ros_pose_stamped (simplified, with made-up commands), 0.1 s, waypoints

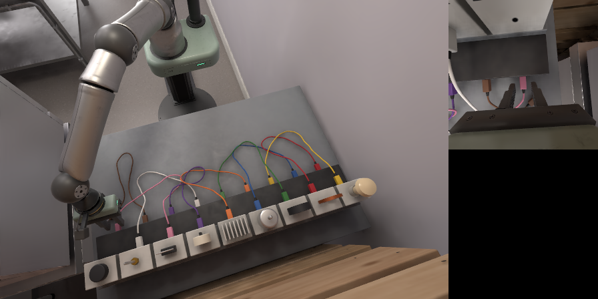R 731 -310 56, 34 0 -94, 0 -100 0, 32. Camera 873 6 804, -35 10 -93, 29 96 0
pose: {position: {x: 0.7308, y: -0.3102, z: 0.0565}, orientation: {x: -0.985, y: 0.001, z: -0.172, w: 0.001}}
gripper: {position: 0.0324}

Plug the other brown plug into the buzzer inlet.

pose: {position: {x: 0.7242, y: -0.3100, z: 0.0684}, orientation: {x: -0.985, y: -0.001, z: -0.172, w: 0.004}}
